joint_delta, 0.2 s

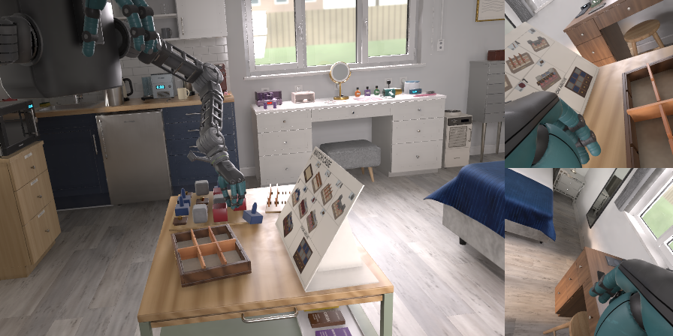R joints 77 67 -49 89 -108 83 -163, 598 -448 606, 0 0 -100, 100 0 0, 96, tips 15 -12 123, 21 106 124, 4 106 125, -13 107 122. L joints 40 55 -91 107 2 -36 72, 421 166 114, 5 -6 -100, -91 40 -7, 13, tips 15 -32 124, 24 -61 126, 6 -61 125, -10 -41 65. Torso joints 568. Base. Camera 1032 -936 590, -42 87 -28, 91 41 -7

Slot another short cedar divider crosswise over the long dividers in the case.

Rt500500500 L466555535505481503547500t500500500i500501500m500500500r500500500 B500500500
